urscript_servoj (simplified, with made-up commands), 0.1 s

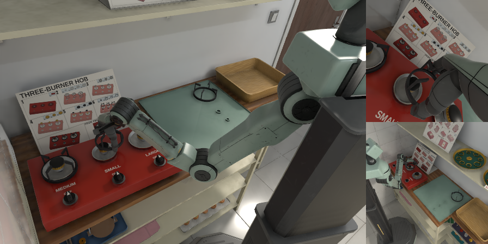R joints -66 26 103 -26 -99 33, 392 524 151, 2 -1 -100, 92 38 2, 108, tips 26 0 148, 29 128 148, 6 127 150, -18 144 139. Torso joints 679. Base. Camera -385 467 909, 72 -23 -65, -22 -97 9
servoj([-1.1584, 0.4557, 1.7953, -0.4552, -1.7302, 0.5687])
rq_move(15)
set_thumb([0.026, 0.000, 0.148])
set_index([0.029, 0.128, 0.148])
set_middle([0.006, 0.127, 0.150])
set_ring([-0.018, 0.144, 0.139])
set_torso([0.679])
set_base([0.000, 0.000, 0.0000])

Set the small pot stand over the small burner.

servoj([-1.1869, 0.4647, 1.7533, -0.4606, -1.6925, 0.6063])
rq_move(48)
set_thumb([0.025, 0.006, 0.148])
set_index([0.028, 0.122, 0.150])
set_middle([0.007, 0.120, 0.150])
set_ring([-0.018, 0.143, 0.139])
